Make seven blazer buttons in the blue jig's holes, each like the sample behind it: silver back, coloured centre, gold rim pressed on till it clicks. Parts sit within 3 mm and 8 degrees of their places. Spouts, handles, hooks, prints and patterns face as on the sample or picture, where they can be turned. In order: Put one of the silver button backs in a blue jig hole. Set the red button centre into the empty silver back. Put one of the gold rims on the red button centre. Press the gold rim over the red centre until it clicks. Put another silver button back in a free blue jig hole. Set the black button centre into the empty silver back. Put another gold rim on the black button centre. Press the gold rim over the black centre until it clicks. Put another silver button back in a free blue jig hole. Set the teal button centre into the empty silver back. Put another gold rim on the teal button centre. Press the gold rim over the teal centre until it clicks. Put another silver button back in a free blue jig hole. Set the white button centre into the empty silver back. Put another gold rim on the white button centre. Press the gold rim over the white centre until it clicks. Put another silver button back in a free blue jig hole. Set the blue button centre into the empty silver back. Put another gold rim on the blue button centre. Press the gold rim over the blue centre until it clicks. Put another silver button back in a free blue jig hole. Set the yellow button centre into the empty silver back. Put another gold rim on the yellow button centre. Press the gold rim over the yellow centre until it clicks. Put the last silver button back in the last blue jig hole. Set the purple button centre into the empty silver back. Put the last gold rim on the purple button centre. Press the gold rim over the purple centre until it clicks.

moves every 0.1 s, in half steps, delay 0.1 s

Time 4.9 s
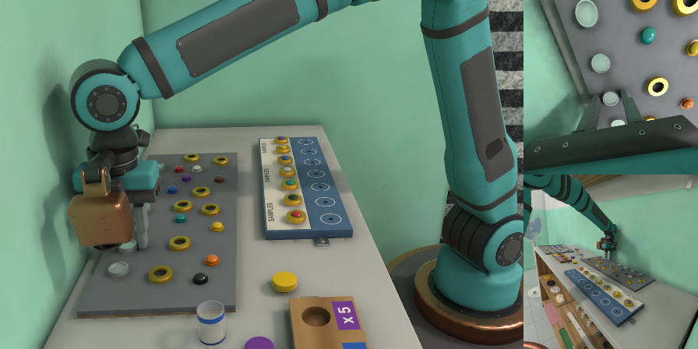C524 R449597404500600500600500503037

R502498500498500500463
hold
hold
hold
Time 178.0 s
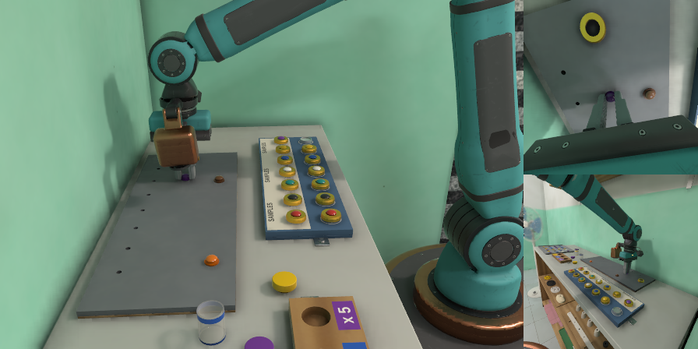C524 R462596465500600500600500503015

R541440531
R572456555
R598468573
R615482584
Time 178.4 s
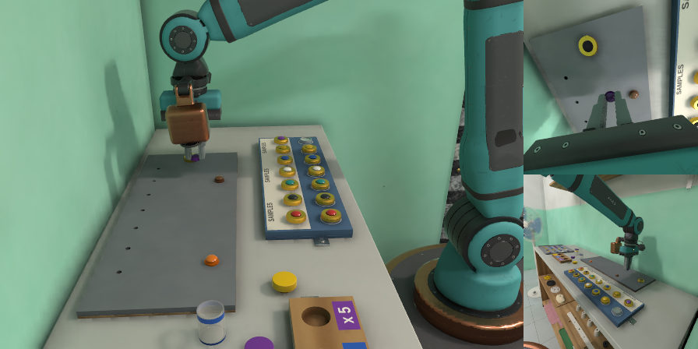C524 R469587470500600500600500504015

R621490590
R623496590
R623498590
R625500591
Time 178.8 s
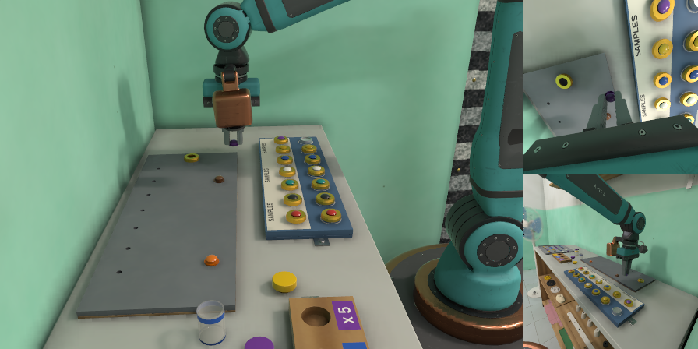C524 R487586484499600499600501504015

R625500590
R625500591
R623502590
R615504584
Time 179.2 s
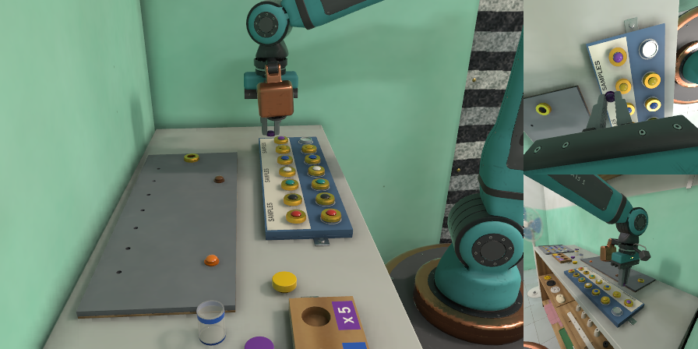C524 R507586499499600499600501504015

R601508576
R580510559
R559512542
R533508523
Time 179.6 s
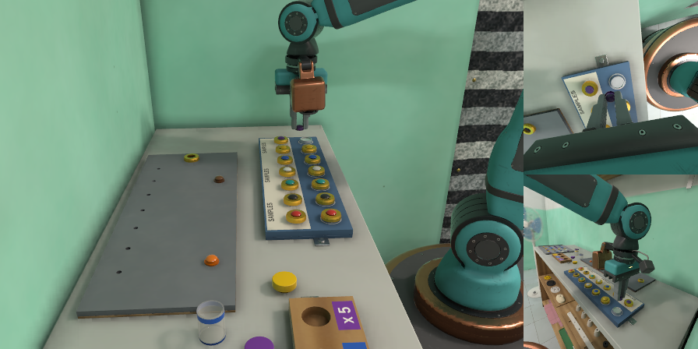C524 R522587510499600499600501503015

R518504511
hold
hold
hold
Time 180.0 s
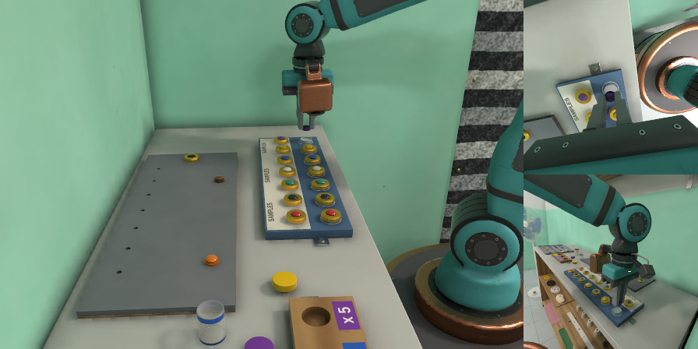C524 R525588513500600500600500503015

R502512500
R502526500
R502532500
R502530498
R502522498
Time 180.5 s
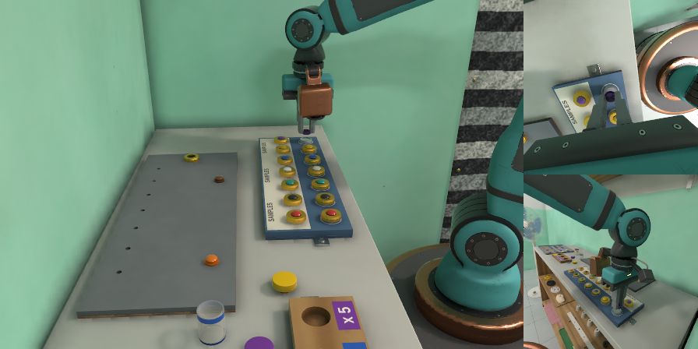C524 R525592513500600500600500503015

R502516498
hold
hold
hold
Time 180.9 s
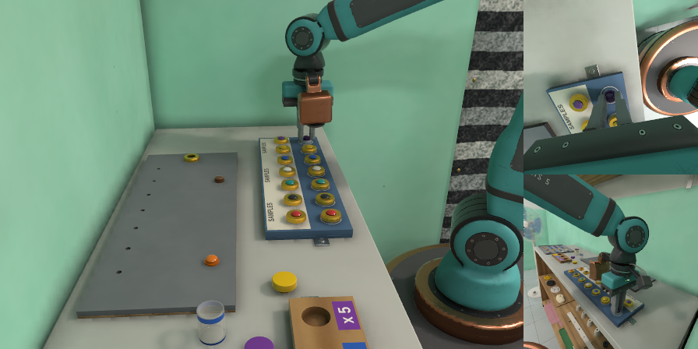C524 R526595513500600500600500503015

R502500500500500500511
hold
hold
hold
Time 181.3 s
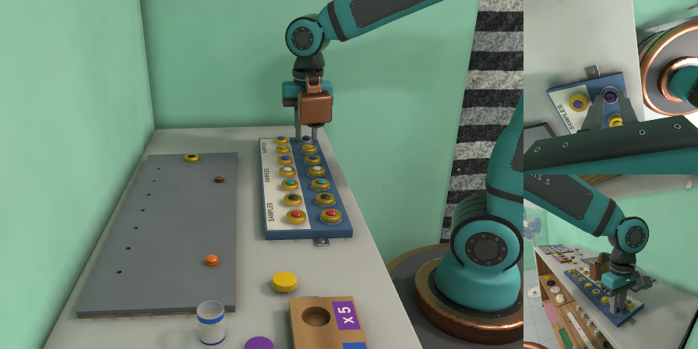C524 R526595513500600500600500503026

R502490500
R502472500
R488458496
R468452489
R435458478
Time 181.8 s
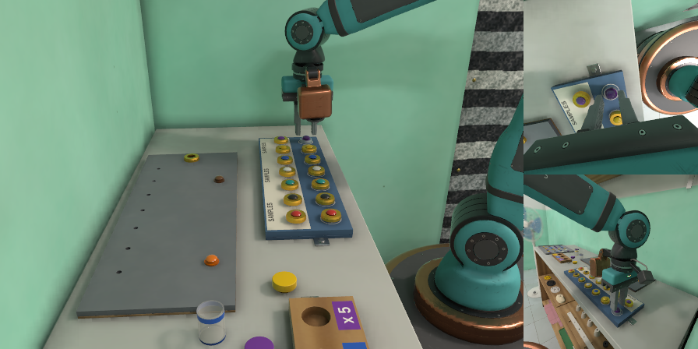C524 R525591512500600500600500503026

R401470465
R377482456500500500517
R364492451
R358496449
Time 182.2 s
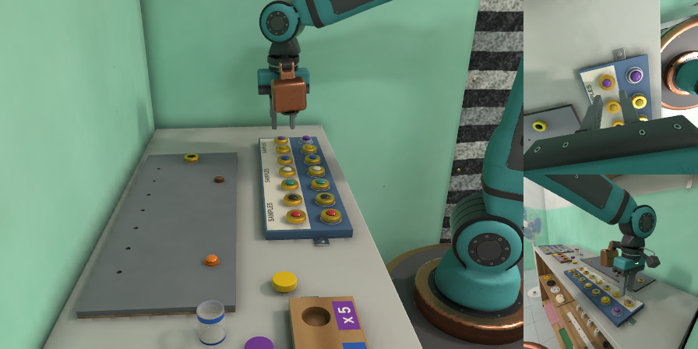C524 R509586507500600500600500503041

R358498449
R358498449
R358500449
R362504450
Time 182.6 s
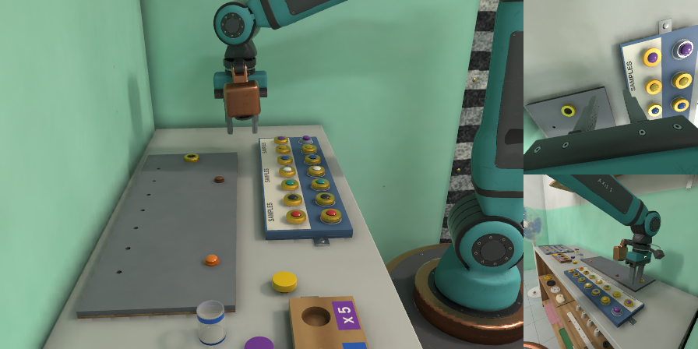C524 R486586499501600500600499503043

R371508454
R395512463
R421514471
R451512482
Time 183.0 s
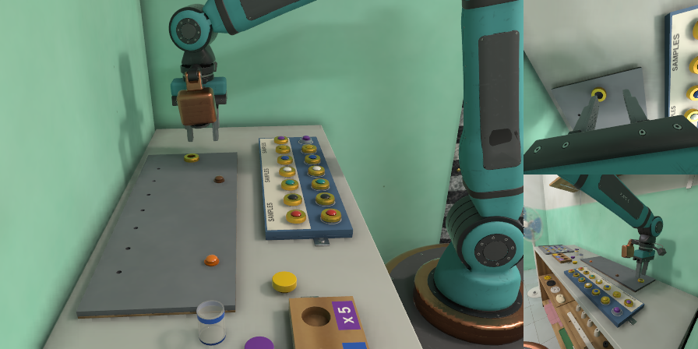C524 R466588492501600500600499503043

hold
hold
hold
R500498500
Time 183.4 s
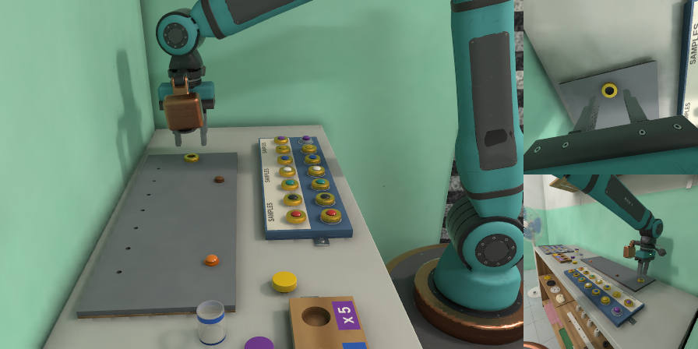C524 R461589491500600500600500503043

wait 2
R500516500
R498532502
R498542502
R498538502
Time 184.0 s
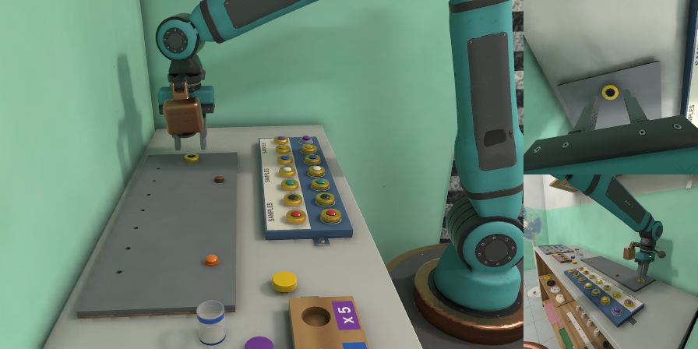C524 R461592491500600500600500503043

R502526500
R502518500
R502510500
hold
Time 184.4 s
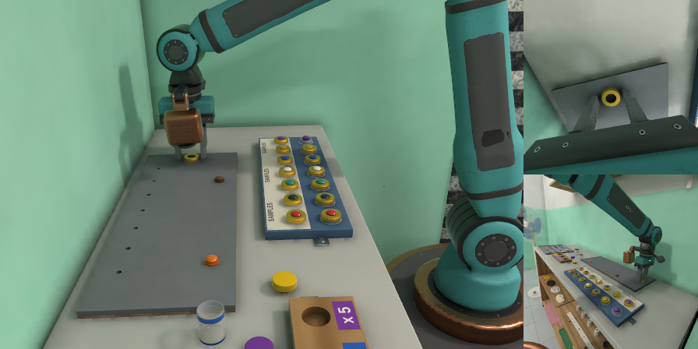C524 R461597491500600500600500503043

hold
R502498500500500500460
R502498500500500500460
R502498500500500500467
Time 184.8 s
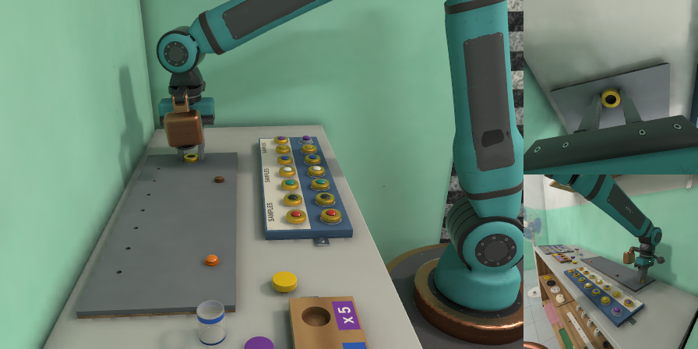C524 R461598491500600500600500503033

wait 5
R502474500
R506452500
R524438507
R550440516
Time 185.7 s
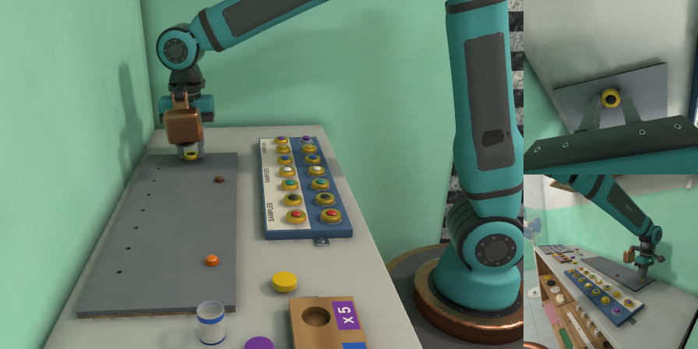C524 R461595491500600500600500503032

R585454529
R615470538
R637482545
R644490549
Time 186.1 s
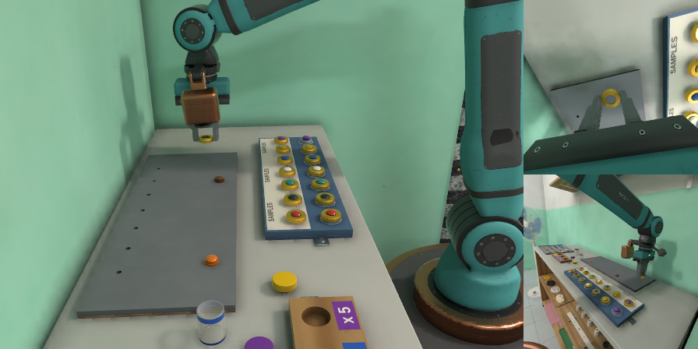C524 R472587495500600500600500503032

R646496549
R646498549
R646500549
R646500547
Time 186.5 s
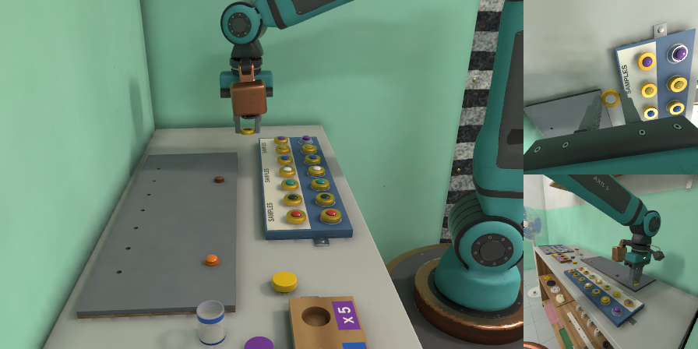C524 R495586503499600500600501503032

R637502545
R621504540
R595506531
R567506522
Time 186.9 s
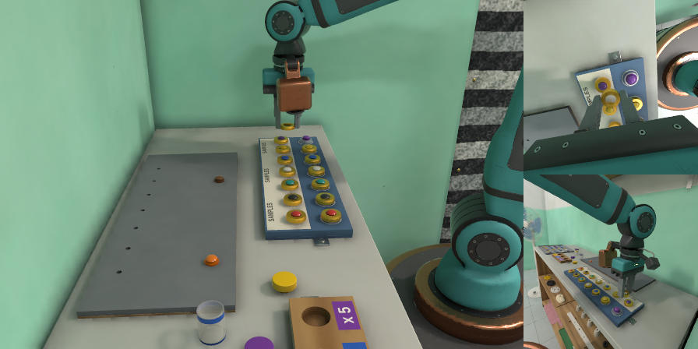C524 R517587510499600500600501503032

R540504513
hold
R508500502
hold
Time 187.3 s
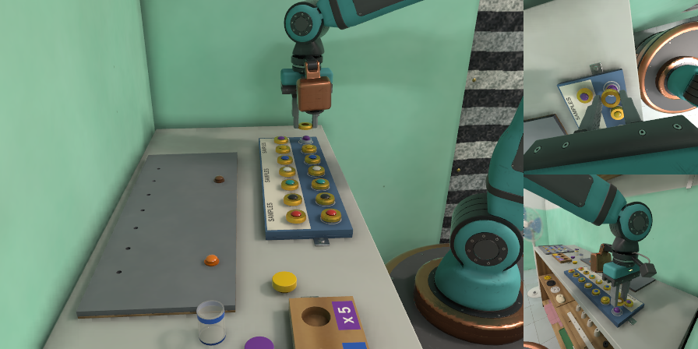C524 R525588513500600500600500503032

hold
R504514498
R504530498
R504538498
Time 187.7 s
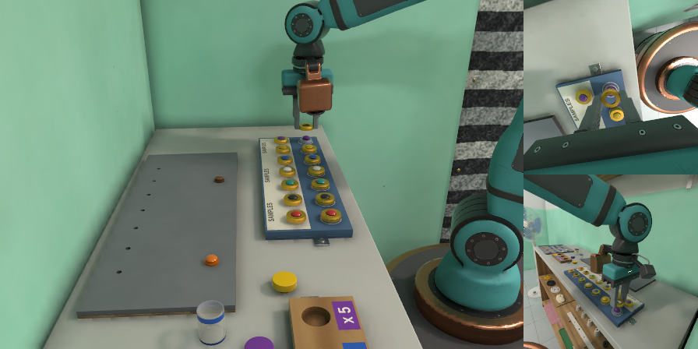C524 R525589513500600500600500503032

R502536500
R502526500
R502518500
hold
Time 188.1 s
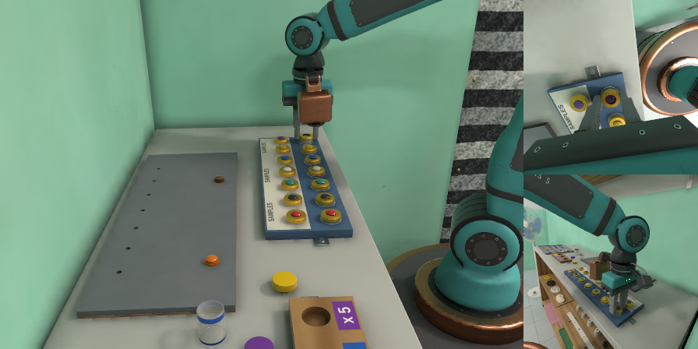C524 R526595513500600500600500503032

R500504500
hold
hold
R502500498500500500510
R502500498500500500509
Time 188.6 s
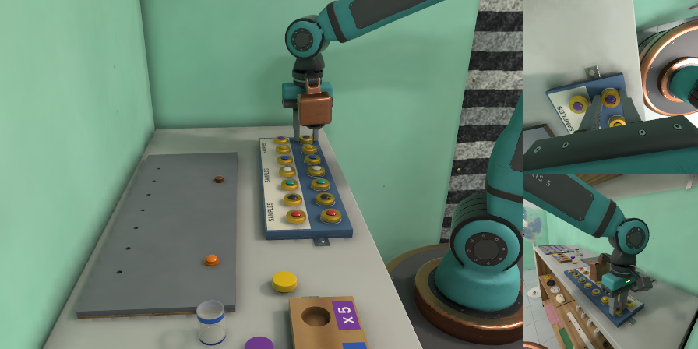C524 R525596513500600500600500503032

hold
hold
R502496500
R502484500
R502474500
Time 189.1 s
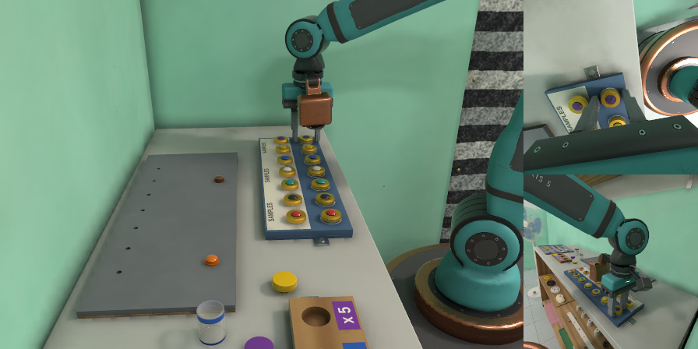C524 R526596513500600500600500503041

R502474500
hold
hold
hold
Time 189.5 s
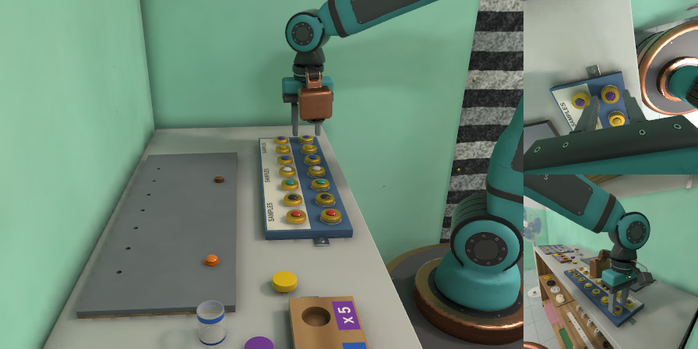C524 R526592513500600500600500503041

R500498500500500500481
hold
hold
hold
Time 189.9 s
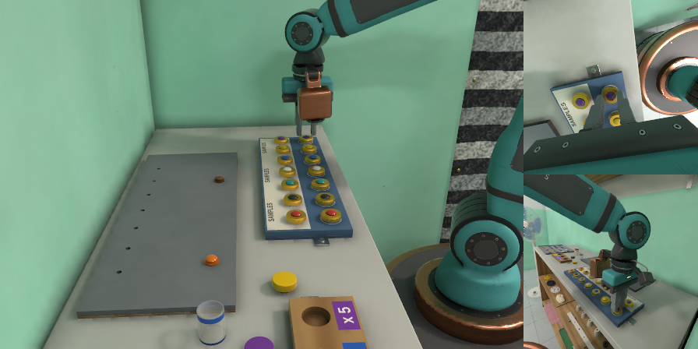C524 R525592513500600500600500503022

R502500498
R502508498
R502518498
R502528500
R502534500
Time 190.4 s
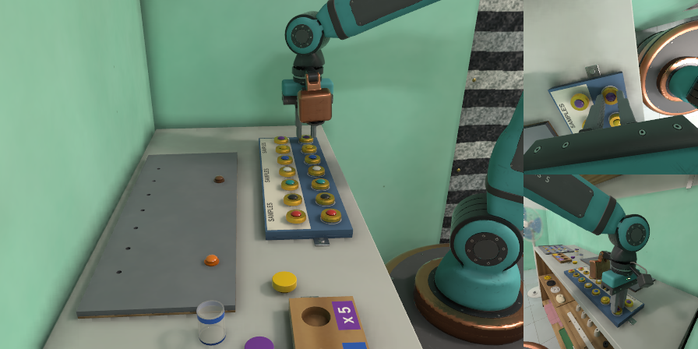C524 R525594513500600500600500503022

R502534500
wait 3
R502500500
R504466500
R506432500
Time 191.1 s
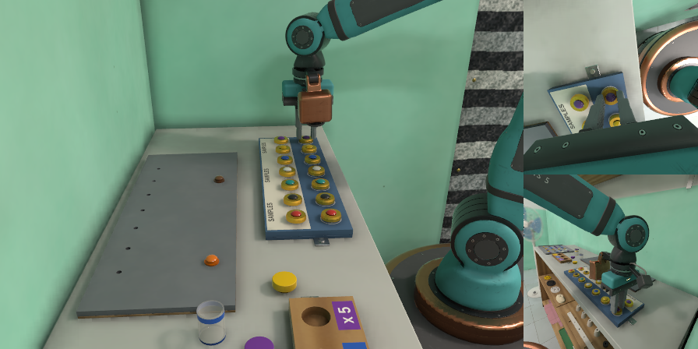C524 R525594513500600500600500503022

R512400500500500500540
R526386499500500502540
R536388501500500500540
R546404500500500500540
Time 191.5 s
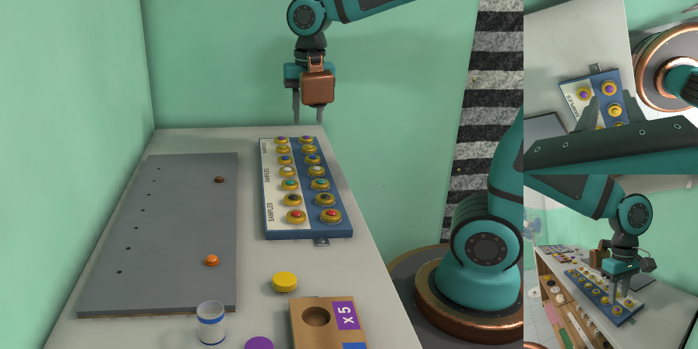C524 R527582513500600500600500503052

R546426500500500500539
R534452499
R520476501
hold
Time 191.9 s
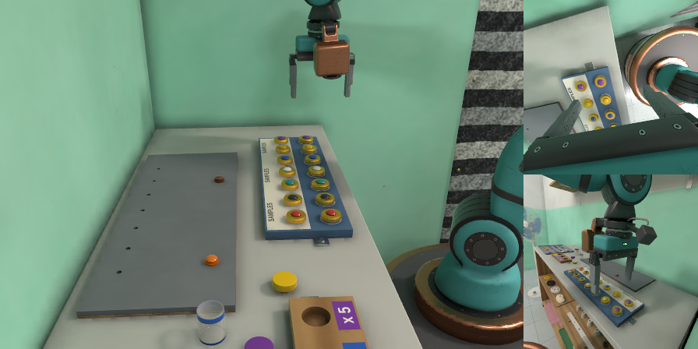C524 R534569513500600500600500503110

hold
hold
hold
hold
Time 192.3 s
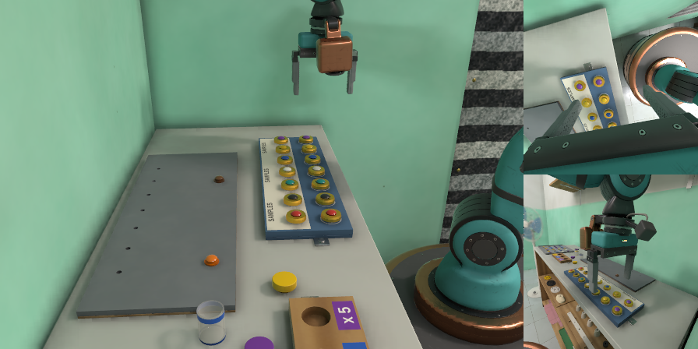C524 R534568513500600500600500503110

hold
hold
hold
hold
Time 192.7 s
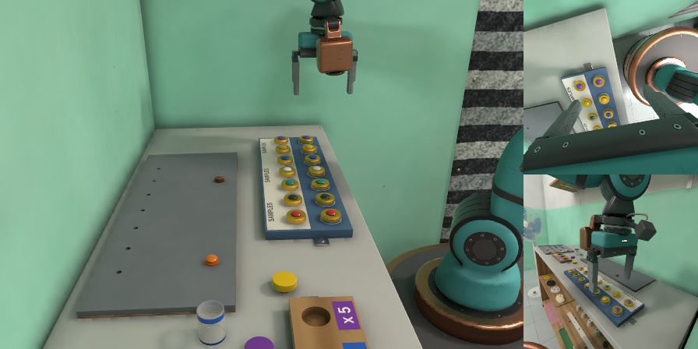C524 R534568513500600500600500503110

done
